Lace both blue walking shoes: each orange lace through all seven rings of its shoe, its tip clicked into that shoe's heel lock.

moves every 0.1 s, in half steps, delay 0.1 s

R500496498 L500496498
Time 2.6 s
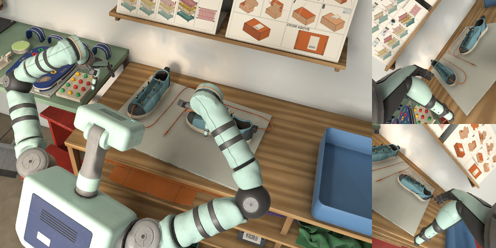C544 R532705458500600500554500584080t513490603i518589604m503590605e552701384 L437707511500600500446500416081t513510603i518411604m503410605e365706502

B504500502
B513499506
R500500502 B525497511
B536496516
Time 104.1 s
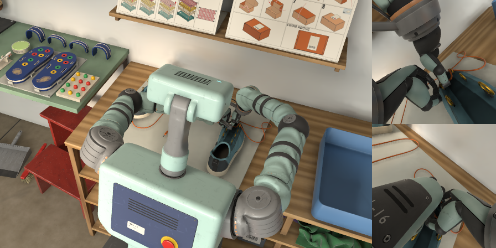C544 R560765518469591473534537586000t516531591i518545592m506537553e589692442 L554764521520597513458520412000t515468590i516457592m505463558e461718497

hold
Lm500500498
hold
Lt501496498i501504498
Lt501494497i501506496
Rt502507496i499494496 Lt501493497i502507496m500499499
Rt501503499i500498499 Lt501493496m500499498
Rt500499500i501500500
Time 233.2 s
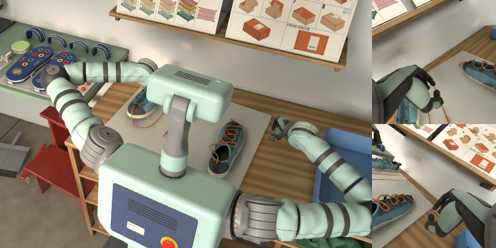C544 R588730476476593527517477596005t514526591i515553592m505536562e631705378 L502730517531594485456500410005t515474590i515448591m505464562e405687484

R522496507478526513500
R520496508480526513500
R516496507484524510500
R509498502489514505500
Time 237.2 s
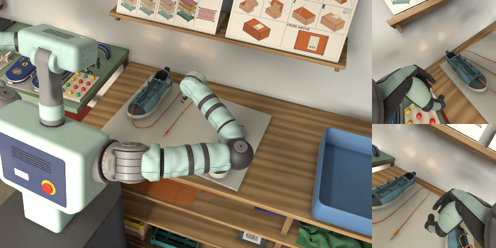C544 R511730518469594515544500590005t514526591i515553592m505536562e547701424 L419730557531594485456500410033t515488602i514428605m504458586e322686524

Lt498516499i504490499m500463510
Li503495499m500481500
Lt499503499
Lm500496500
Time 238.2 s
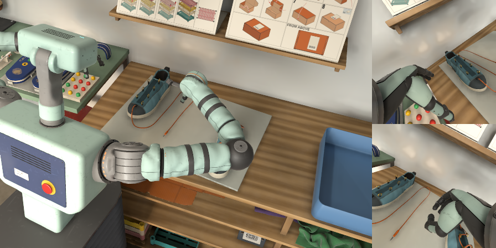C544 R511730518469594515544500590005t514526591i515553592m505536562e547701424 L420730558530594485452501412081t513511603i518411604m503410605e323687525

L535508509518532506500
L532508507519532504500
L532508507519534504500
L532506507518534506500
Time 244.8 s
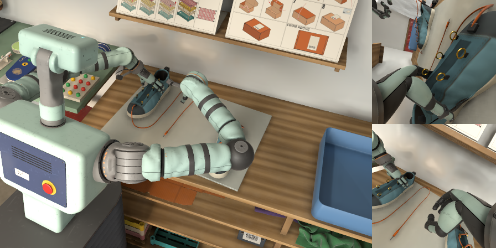C544 R511730518469594515544500590005t514526591i515553592m505536562e547701424 L476765577519591536412500547081t513510603i518411604m503410605e387718535

hold
Lt500493501m500505500
Lt500498500m500505500
Lm500505500
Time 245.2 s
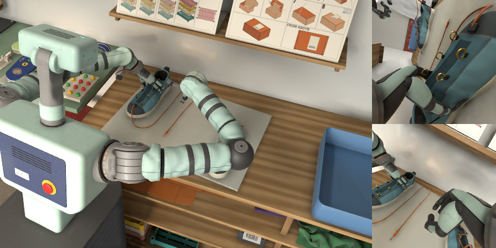C544 R511730518469594515544500590005t514526591i515553592m505536562e547701424 L476765577519591536412500547073t513501604i517414605m503416605e387718535

Lt500498500i500502501m501500500
Lt500487501i500509502m500502500
Lt501476500i500516502m500506500
Lt501469498i500519502m500510500
hold
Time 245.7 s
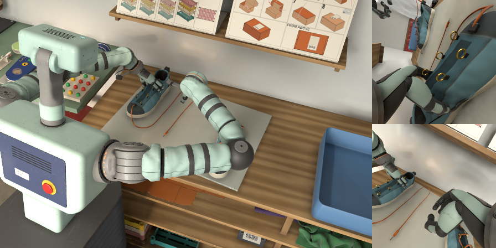C544 R511730518469594515544500590005t514526591i515553592m505536562e547701424 L476765577519591536412500547069t513499605i517417606m503418605e387718535

Lt502470497i500519501m500510500
hold
Lt502472497
hold
L497494497
L497480497
L497462497
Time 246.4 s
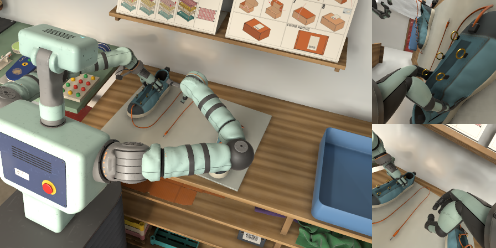C544 R511730518469594515544500590005t514526591i515553592m505536562e547701424 L476765577520591536412500547064t513496605i518419606m503420605e386718535

L496448493500494500500
L493446487500486500500
L488458482500476500500
L485476479500468500500
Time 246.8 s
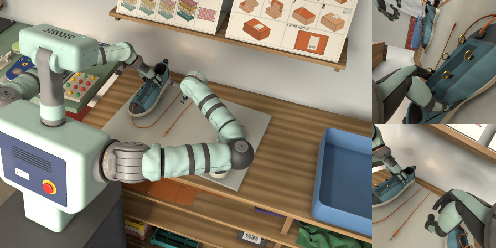C544 R511730518469594515544500590005t514526591i515553592m505536562e547701424 L475757576518591537410500543064t513496605i518419606m504420605e383714537

L486488476500466500500
L486492474498466500500
L486494474498466500500
L486496474498464500500
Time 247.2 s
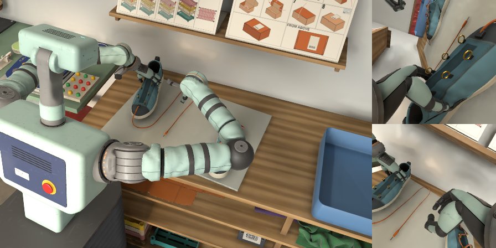C544 R511730518469594515544500590005t514526591i515553592m505536562e547701424 L472754571507591540402500519064t513496605i518419606m504420605e376709539

L486498474498464498500
L486502476498466498500e500494500
L487510480500472500500e506500499
L491516486500480500500e508510498
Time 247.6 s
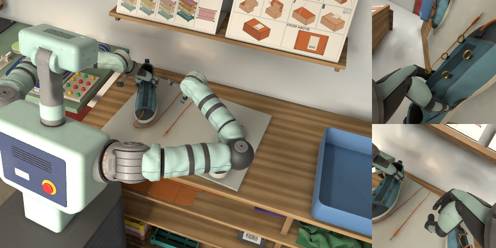C544 R511730518469594515544500590005t514526591i515553592m505536562e547701424 L469755567497591540400500492063t513496605i518419606m504420605e374707539

L493520489498488500500e508514498
L496520493498494500500e506516499
L497518497500496500500e505516497
L497518497e505514497
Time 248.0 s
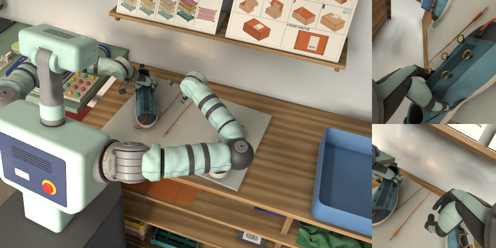C544 R511730518469594515544500590005t514526591i515553592m505536562e547701424 L468760565492591540402500482063t513496605i518419606m503420605e375709539

L497516497e505514497
L497518497t501479498i499513501m500506500e503514497
Lt500493500i500504501m500502500
Lt500501500i501500500m500499500
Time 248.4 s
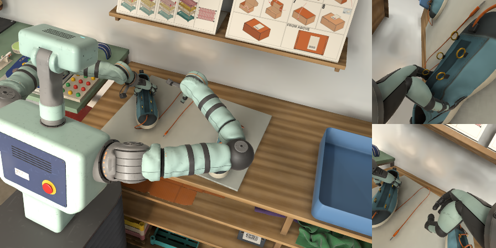C544 R511730518469594515544500590005t514526591i515553592m505536562e547701424 L468765565492591540402500480064t513496605i518419606m503420605e376712539

L498500498500500500500t500501500i501499500m500499500
Lt500501500i500499500m500498500
Lt500501500i500498500m500498500
Lt500506500i500496499m500494500
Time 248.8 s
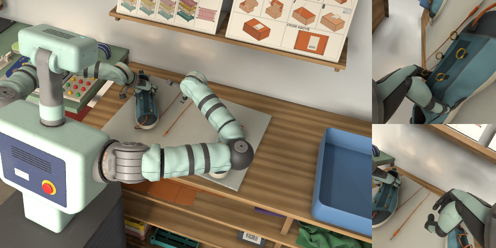C544 R511730518469594515544500590005t514526591i515553592m505536562e547701424 L468765565492591540402500480070t513499605i518416605m503418605e375712539

Lt501512498i500495499m500492500
Lt500511498i500495499m500494500
Lt500506499
Lt500501500i500499499
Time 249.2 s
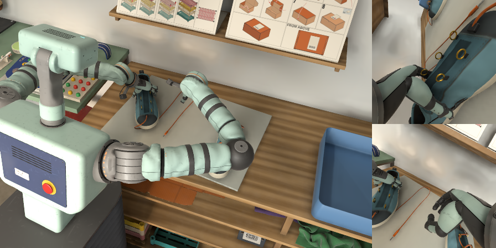C544 R511730518469594515544500590005t514526591i515553592m505536562e547701424 L468766565492591540402500481081t513509603i518410604m503410605e376712539

hold
hold
hold
L498494498
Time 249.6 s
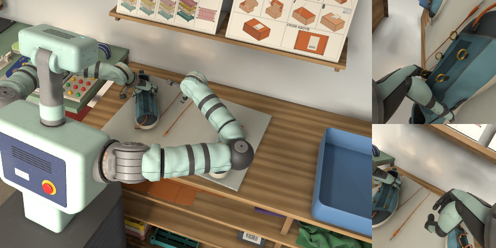C544 R511730518469594515544500590005t514526591i515553592m505536562e547701424 L468766565492591540402500480081t513511603i518412605m503410605e376712539

L498476498i500496499
L498452498
L498426498i500498499
L498412498i500501500
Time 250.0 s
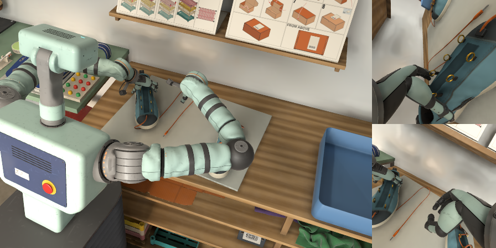C544 R511730518469594515544500590005t514526591i515553592m505536562e547701424 L468759565492591540402500480081t513510603i518409604m503410605e375709539

L498412498
L499422496
L498442498
L498462498
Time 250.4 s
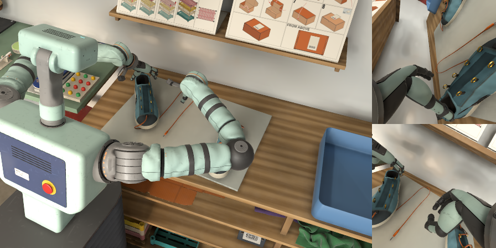C544 R511730518469594515544500590005t514526591i515553592m505536562e547701424 L468741564492591540402500481081t513510603i518411604m503410605e375699540

L498480498
hold
L498496500
hold
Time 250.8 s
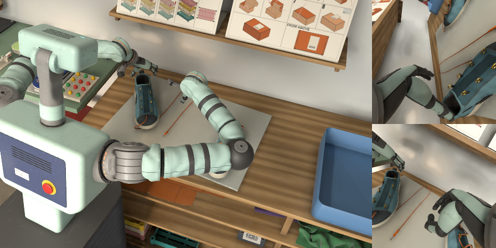C544 R511730518469594515544500590005t514526591i515553592m505536562e547701424 L468738565492591540402500481081t513510603i518411604m503410605e375697540

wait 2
Rt500499501i500501502m500500501
Rt500494507i499508509m500500508
Rt500483513i499521513m499511528
Rt501470512i501531510m498535540
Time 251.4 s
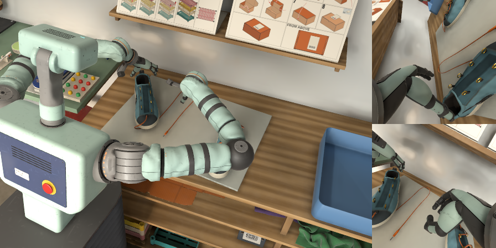C544 R511730518469594515544500590011t514523595i514558598m505536567e547701424 L468738565492591540402500481081t513510603i518411604m503410605e375697540

Rt500471506i503526503m499547533
Rt498479500i504515499m500538515
Rm500522502
Rm500512499
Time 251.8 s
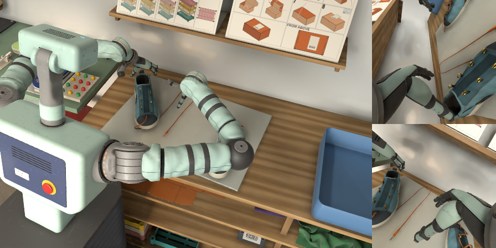C544 R511730518469594515544500590079t514492604i517587605m504581606e547701424 L468738565492591540402500481081t513510603i518411604m503410605e375697540

hold
Re500490502
Re500468500
Re498456500
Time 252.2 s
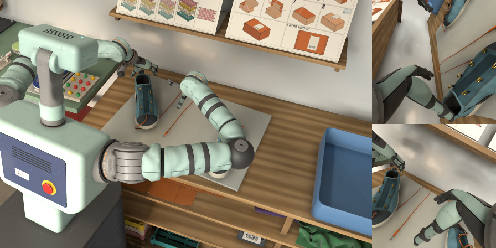C544 R511730518469594515544500590080t513489603i518589604m504589605e547700424 L468738565492591540402500481081t513510603i518411604m503410605e375697540

Re496454501
Re496452499
R500496498e496460499
Re497478503
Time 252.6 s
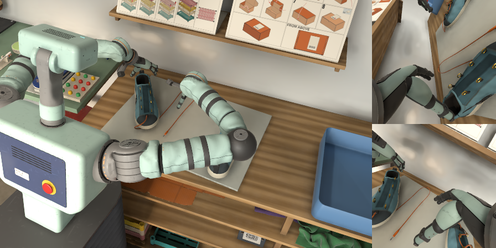C544 R511730518469594515544500590080t513489603i518589604m504590605e547690423 L468738565492591540402500480081t513510603i518411604m503410605e375697540

hold
hold
hold
hold
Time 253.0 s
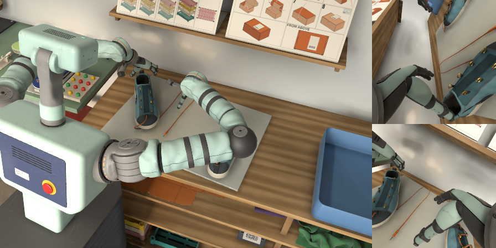C544 R511730518469594515544500590080t513489603i518589604m504590605e546686423 L468738565492591540402500481081t513510603i518411604m503410605e375697540

R484502510498510498500 L478494495497494497500
R471508525495522497500 L457492491490486492500
R459512538495528495500 L439492491485480489500
R452514543494532493500 L426490490482476486500e430488497
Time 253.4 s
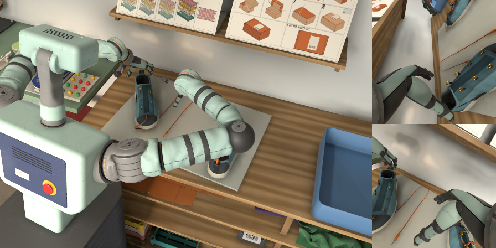C544 R507732522472595516554502584080t513489603i518589604m504590605e545687428 L462737563493593535404503474081t513510603i518411604m503410605e370696540

R450514544494534493500 L419488487482474486500
R452514543496536493500 L419486485480474486500
R454516543496536493500 L421488485480474486500
R454514543495534495500 L421488485480474486500
